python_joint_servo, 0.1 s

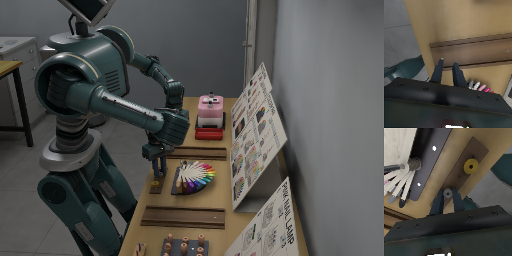R joints 71 5 -114 110 -119 74 -22, 249 30 23, 1 0 -100, -71 -70 -1, 21. L joints 31 61 -61 133 54 -89 135, 284 229 73, 0 1 -100, 94 -35 0, 23. Torso joints 419. Base. Camera 486 -1242 781, -8 91 -41, 100 8 -1
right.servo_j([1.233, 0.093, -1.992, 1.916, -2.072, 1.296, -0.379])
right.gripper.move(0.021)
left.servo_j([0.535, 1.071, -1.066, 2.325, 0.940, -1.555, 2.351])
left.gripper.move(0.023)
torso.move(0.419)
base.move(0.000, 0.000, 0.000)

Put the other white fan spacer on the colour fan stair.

right.servo_j([1.267, 0.102, -1.962, 1.954, -2.034, 1.323, -0.376])
right.gripper.move(0.000)
